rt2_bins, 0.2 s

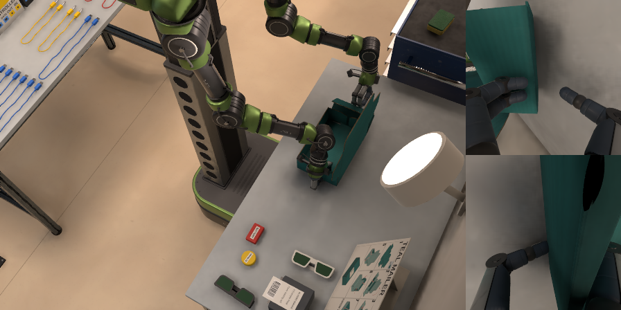R 451 -120 2, 9 11 -99, 2 99 11, 4, tips 0 1 127, 12 22 129, -12 22 129. L 450 217 50, 9 -71 -70, 13 70 -70, 45, tips 0 32 130, 12 -29 129, -12 -31 131. Base. Camera 821 -954 1832, -34 37 -86, 85 51 -12

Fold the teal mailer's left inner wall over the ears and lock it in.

0 128 128 128 128 128 128 255 128 128 128 128 128 128 128 128 128 127 112 131 116 130 127 163 128 128 128 128 128 128 128 128 128 128 128 128
